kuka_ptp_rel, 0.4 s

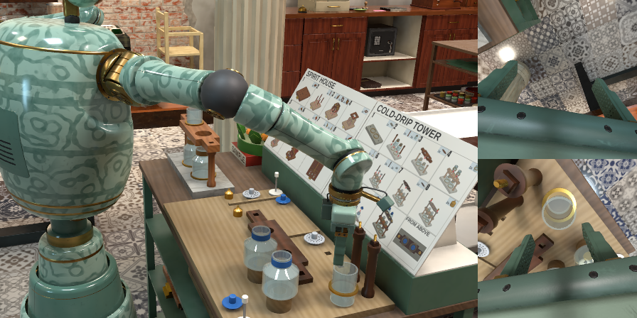R joints 51 103 -82 72 133 -69 -140, 227 -719 904, 1 1 -100, -85 -53 -2, 70. L joints 81 82 -63 120 138 -126 107, 375 397 1064, 0 0 -100, -43 90 0, 110. Torso joints 342. Base. Camera -686 -1237 1520, 69 62 -37, 67 -74 2

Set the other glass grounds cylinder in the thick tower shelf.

R: PTP_REL {A1 -0.10, A2 -2.29, A3 -2.02, A4 -5.34, A5 2.45, A6 0.48, A7 -4.12}
L: PTP_REL {A1 0.00, A2 0.06, A3 0.01, A4 0.06, A5 0.00, A6 0.03, A7 -0.01}
